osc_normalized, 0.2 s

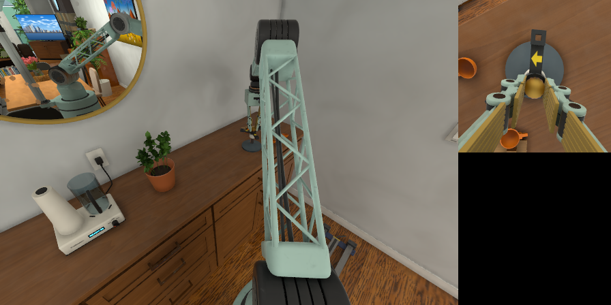R 703 -726 157, -1 0 -100, 56 83 0, 28. Camera 42 149 778, 56 -56 -61, -70 -71 0

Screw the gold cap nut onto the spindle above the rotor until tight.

[0.000, 0.000, 0.000, -0.002, -0.015, -0.479, 1.00]
